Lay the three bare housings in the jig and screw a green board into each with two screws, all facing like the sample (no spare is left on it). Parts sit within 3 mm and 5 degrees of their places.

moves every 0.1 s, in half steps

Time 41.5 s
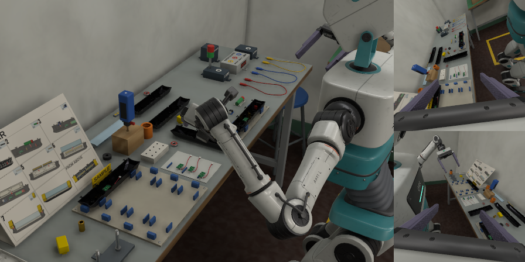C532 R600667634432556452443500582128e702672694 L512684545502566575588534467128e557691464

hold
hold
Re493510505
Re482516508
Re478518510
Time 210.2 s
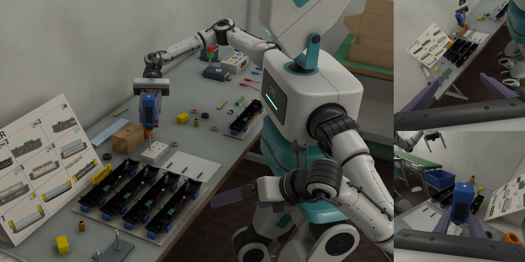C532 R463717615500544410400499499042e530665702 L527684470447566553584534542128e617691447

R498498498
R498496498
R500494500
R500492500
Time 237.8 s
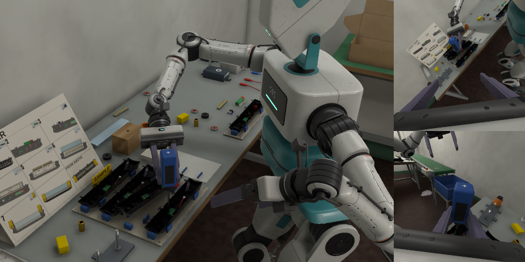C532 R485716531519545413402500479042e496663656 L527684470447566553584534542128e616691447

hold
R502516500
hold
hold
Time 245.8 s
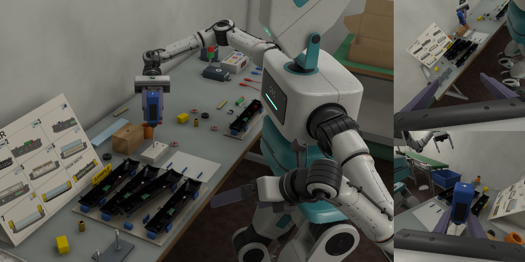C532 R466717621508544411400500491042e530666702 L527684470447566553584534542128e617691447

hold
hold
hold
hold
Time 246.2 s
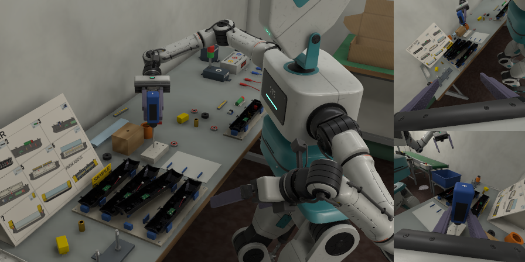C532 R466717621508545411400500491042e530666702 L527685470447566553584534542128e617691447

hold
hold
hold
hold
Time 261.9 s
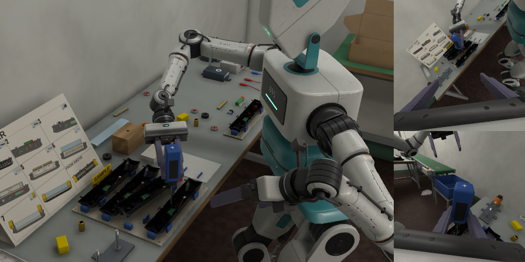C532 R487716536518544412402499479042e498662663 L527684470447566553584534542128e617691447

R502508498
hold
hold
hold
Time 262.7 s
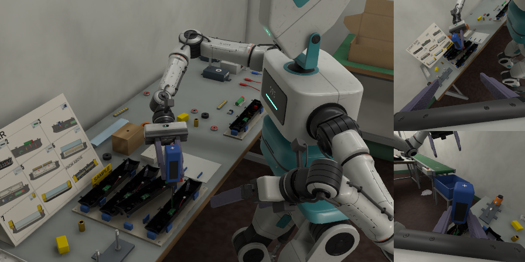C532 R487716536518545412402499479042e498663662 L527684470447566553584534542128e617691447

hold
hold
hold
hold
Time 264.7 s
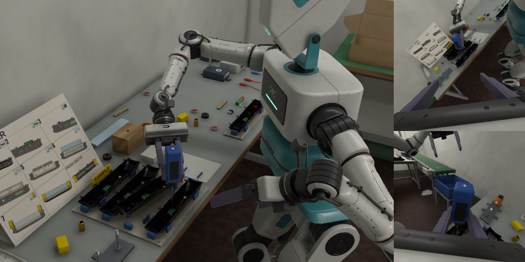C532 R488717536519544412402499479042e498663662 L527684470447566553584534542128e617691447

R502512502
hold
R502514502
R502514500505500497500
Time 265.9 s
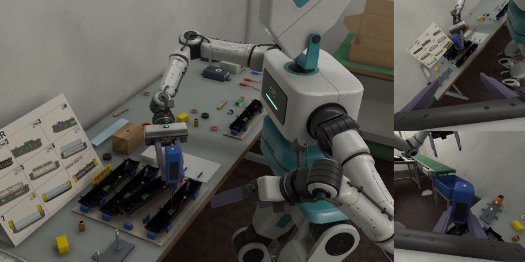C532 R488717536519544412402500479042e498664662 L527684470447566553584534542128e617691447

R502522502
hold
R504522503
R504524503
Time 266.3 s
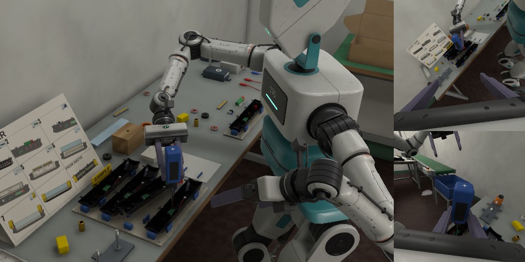C532 R488717536519544412402499479042e498664662 L527684470447566553584534542128e617691447

R504524503507500497500
Re496494489
R502524502
hold
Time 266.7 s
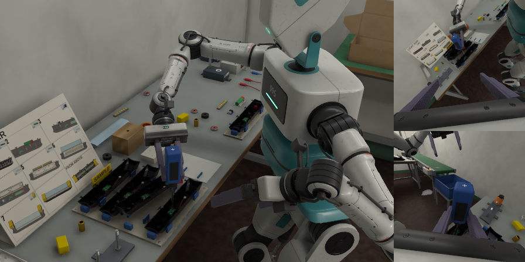C532 R488717536519545413402500478042e497663662 L527684470447566553584534542128e617690447

hold
R503524505
R503526505
hold
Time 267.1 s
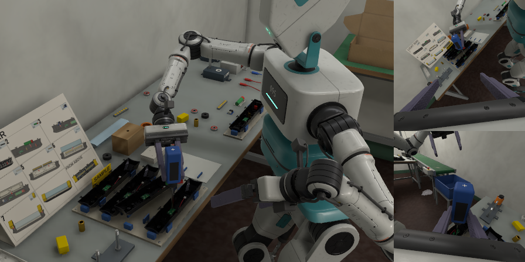C532 R488717536519544412402499478042e498664662 L527684470447566553584534542128e617691447

R502528502
hold
hold
hold
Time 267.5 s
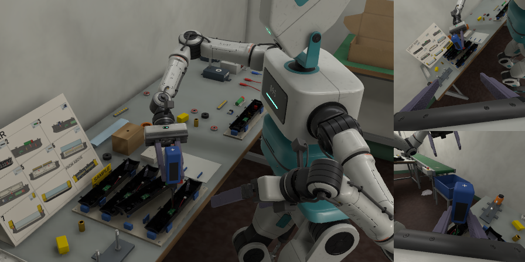C532 R488718536519544412402500479042e498663662 L527684470447566553584534542128e617690447

R497498504
R489470504
R477438512504504499500
R464422523502512502500e517438524
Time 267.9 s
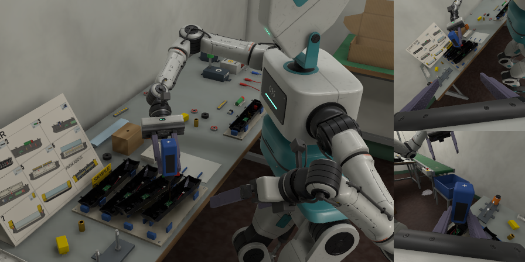C532 R484709537517547413402501481042e498658662 L527684470447566553584534542128e617690447

R461438551498518502500e530452551
R453456576498522502500
R450470592498522500500
R452480594498520500500
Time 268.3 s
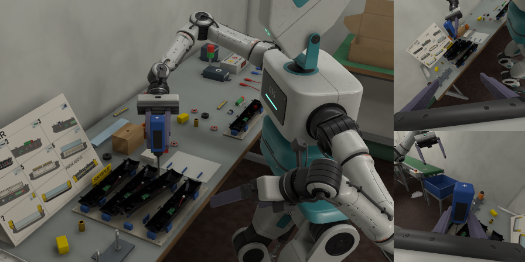C532 R474701555503546411400501497042e506650676 L527684470447566553584534542128e616691447

R453488596500520500500
R455492597500518500500
R455494597500518500500
R455498599500520500500e550508552
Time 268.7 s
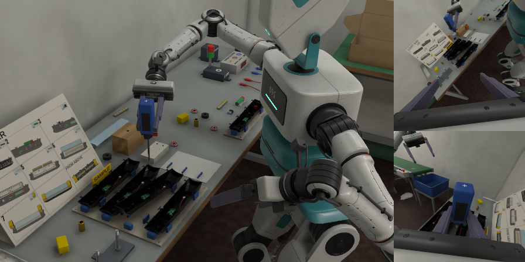C532 R465699573492546411400501510042e517652690 L527684470447566553584534542128e617691447

R455498599500520502500e551510548
R455498599500518502500e547516540
R455500599500518500500e546516536
R455500599500518500500e540522531
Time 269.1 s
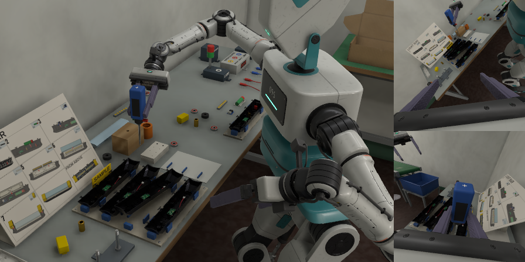C532 R454699598477545414403500526042e528655700 L527684470447566553584534542128e617691447

R457502599500518500500e539530529
R456504601498520500500e536526524
R455504599498520502500
R458504593500518502500
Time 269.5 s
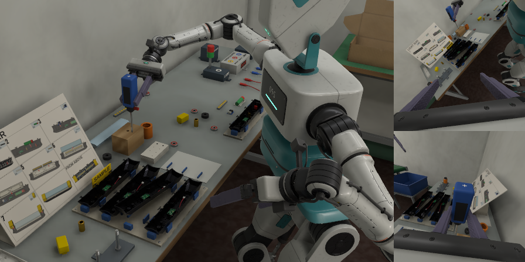C532 R445700620465544418408500540042e536661705 L527684470447566553584534542128e617691447

R465508577500516500500
R472510555500514500500
R484506529
hold
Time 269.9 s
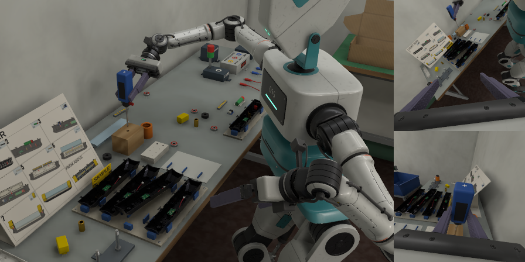C532 R440702631458544421412500547042e539663707 L527684470447566553584534542128e617691447

R500498500
hold
R500498500
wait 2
R501508496
R499518494
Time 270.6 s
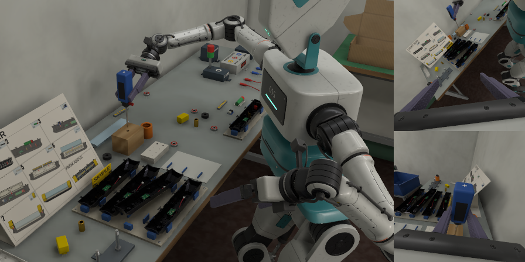C532 R440702630458544421412500547042e539663706 L527684470447566553584534542128e617691447

R499522496
R500526500
R500528500
R500530500
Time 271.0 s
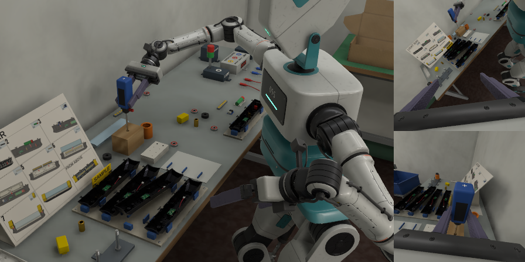C532 R439708630458544421412500547042e538664706 L527684470447566553584534542128e617691447

R502536500
R500552500
R500566500
R496556497
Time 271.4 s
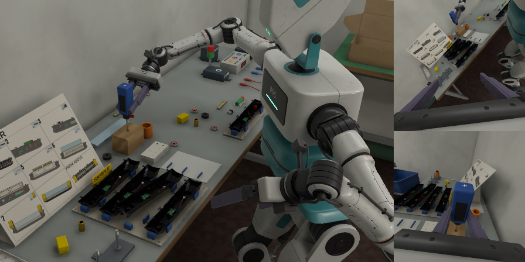C532 R439716630459545421411501547042e536665705 L527685470447566553584534542128e617691447

R500526498
R500522498
R500516498
R500504498
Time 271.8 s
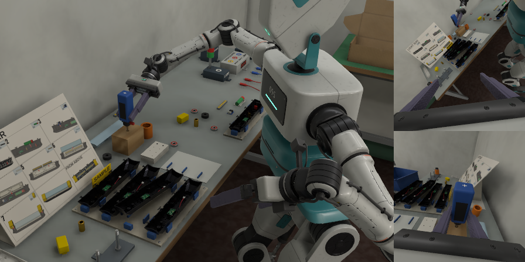C532 R439721630458545421412500547042e535666705 L527684470447566553584534542128e617691447

hold
hold
hold
R500500498500500502522
hold
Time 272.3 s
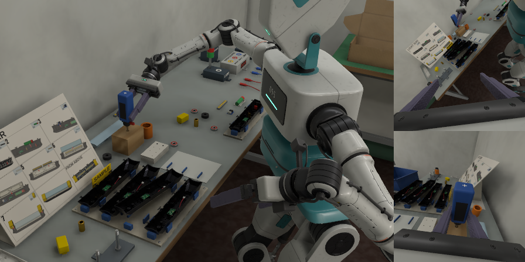C532 R440721630458545421412500547042e535666705 L527684470447566553584534542128e617691447

R498500498
R498500498498500500500
hold
hold
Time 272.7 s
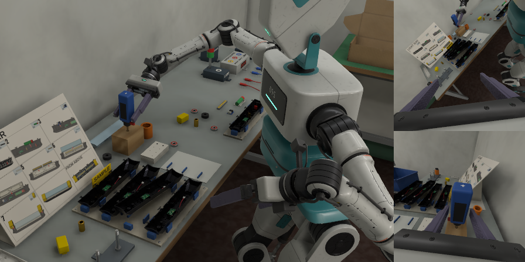C532 R439721630458544421412500547064e535666705 L527684470447566553584534542128e617691447

hold
hold
R513504525509500496500
R526504550516500491500
R533500566518500492500
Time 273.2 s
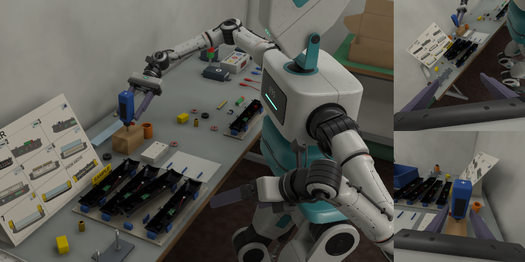C532 R442722635460550423412500547064e538666706 L527684470447566553584534542128e617691447

R537496569516500491500
R535480565509500494500
R531462558
R526450550
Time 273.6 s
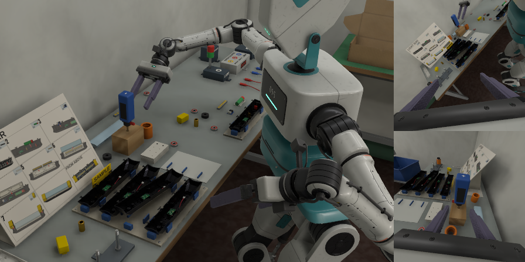C532 R449719648461557428412500547064e549667710 L527684470447566553584534542128e617691447

R521444545
R519448537
R515456528
R507474514
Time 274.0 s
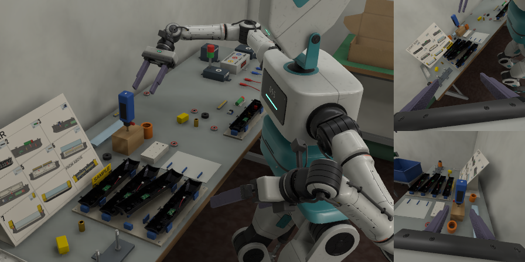C532 R454707657461557428412500547064e555669712 L527684470447566553584534542128e617691447

hold
hold
R500500500
R501496496500500500496
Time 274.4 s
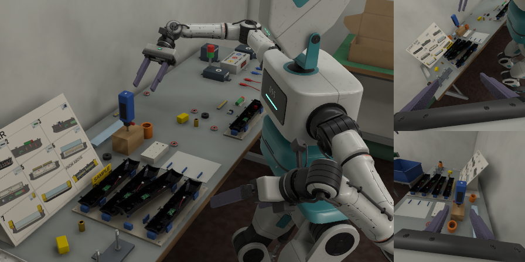C532 R454705658462557428412500547064e555669712 L527684470447566553584534542128e617691447

R506476481
R513452460502500500500
R519442441504502501500
R522442427504504501500
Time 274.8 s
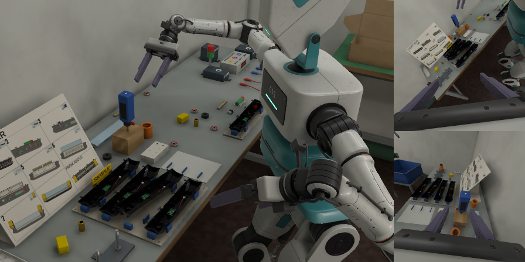C532 R457695648461559429412499548062e556669712 L527684470447566553584534542128e617691447

R521446419502504500500
R521454412502502500500
R522468406502502500500
R523480403502504500500
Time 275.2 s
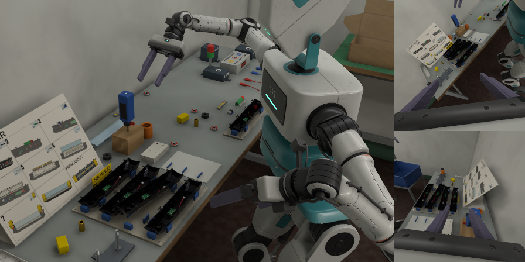C532 R462686628459560432414497550060e553667711 L527684470447566553584534542128e617691447

R521492402502504502500
R519504402502504502500
R516516403e457474483
R516526405500504500500e450468477
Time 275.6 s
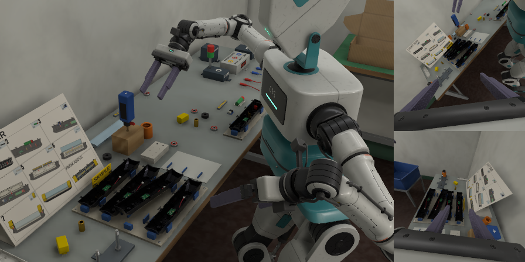C532 R466688606456561434415495552060e544662709 L527684470447566553584534542128e617691447

R513536409502504502500
R513546411502504502500
R510554414500504502500
R509558418500504502500
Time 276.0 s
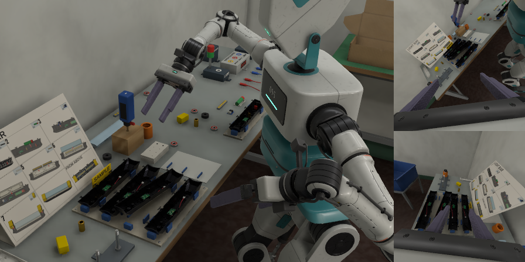C532 R468698587453561436417493555060e530656701 L527684470447566553584534542128e617691447

R508564422500504502500
R505568426500504502500e426502435
R503570427500504502500
R502572431500504502500
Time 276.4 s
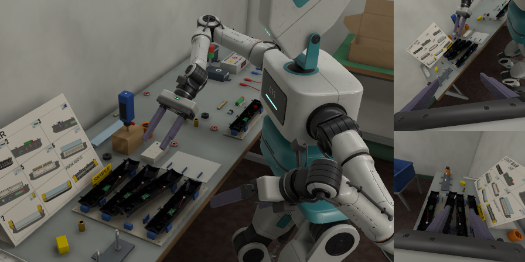C532 R470714570451561437418492557060e513657687 L527684470447566553584534542128e617691447

R503576435500504502500
R502576441499504504500
R500566453499504504500e465552442
R499550467
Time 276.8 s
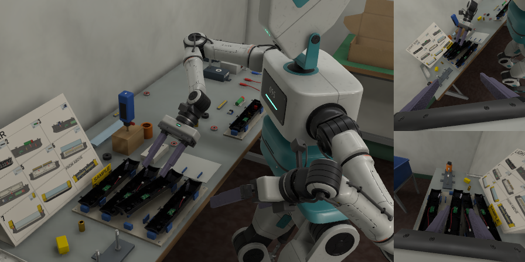C532 R471729558448560439420491559060e503669673 L527685470447566553584534542128e617691447

R499528484
R501510496
hold
R500500500
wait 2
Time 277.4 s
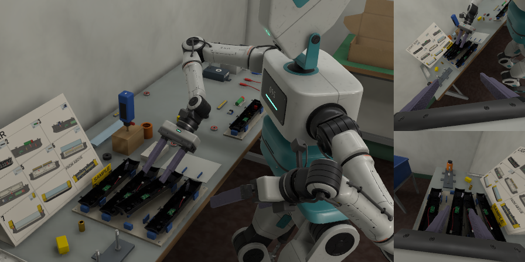C532 R471732557448559439420491559060e501672671 L527684470447566553584534542128e617691447

hold
R497518487
R495534476500502500500
R495540483
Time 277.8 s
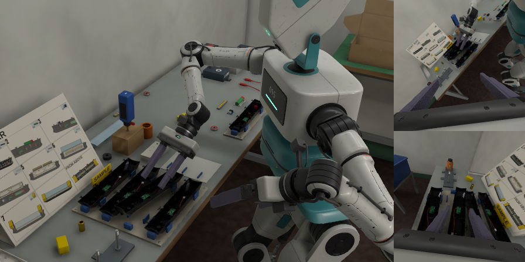C532 R470736553448560439420491560060e500675667 L527685470447566553584534542128e617691447

R495538495
R496534499
R498530500
R498518502
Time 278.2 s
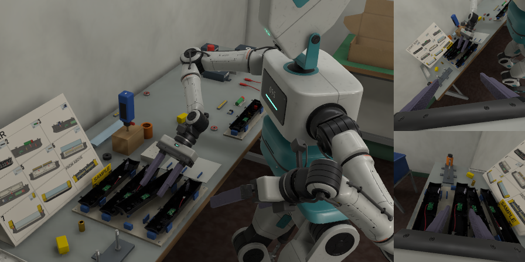C532 R469744553448559439420491560060e500681666 L527684470447566553584534542128e616691447

hold
R500500500502500500500
hold
hold
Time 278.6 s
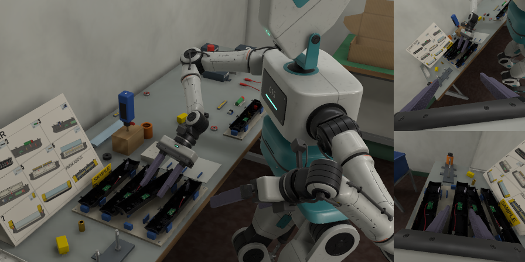C532 R469744553447560440420490560060e500681666 L527684470447566553584534542128e617691447

R500500500500500500495
hold
R500500500500500500495
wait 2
R500500500500500500495
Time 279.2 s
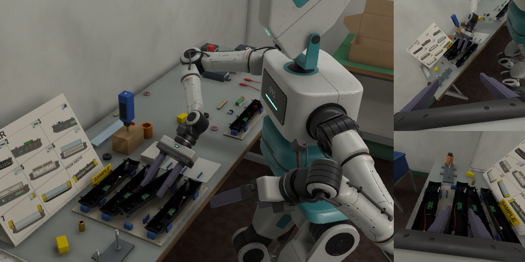C532 R469744553447560440420490560050e500681666 L527684470447566553584534542128e617691447

hold
R500500500500500500495
hold
R502500500500500498495
